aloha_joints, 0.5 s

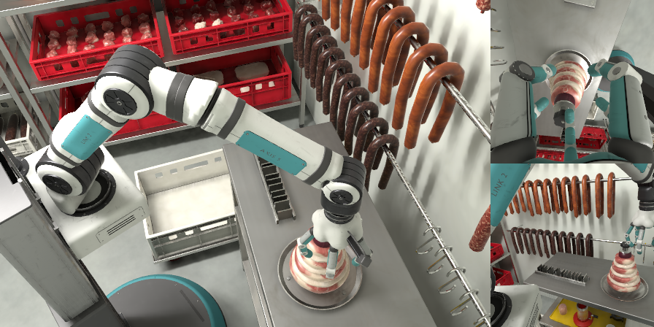R joints 53 33 86 0 60 -164, 418 -481 241, 0 0 -100, -36 93 0, 82, tips 0 -53 147, 50 -17 146, 31 42 147, -29 31 145, -50 -16 147. Torso joints 798. Base. Camera -5 -801 1163, 36 53 -77, 79 -61 -6
[0.932, 0.579, 1.506, 0.003, 1.051, -2.869, 0.52, 0.000, -0.053, 0.147, 0.050, -0.017, 0.146, 0.031, 0.042, 0.147, -0.029, 0.031, 0.145, -0.050, -0.016, 0.147, 0.798, 0.000, 0.000, 0.000]

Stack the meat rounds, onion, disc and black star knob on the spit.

[0.887, 0.544, 1.570, 0.000, 1.028, -2.826, 0.60, 0.000, -0.053, 0.147, 0.050, -0.017, 0.146, 0.031, 0.043, 0.147, -0.033, 0.050, 0.147, -0.050, -0.016, 0.147, 0.798, 0.000, 0.000, 0.000]
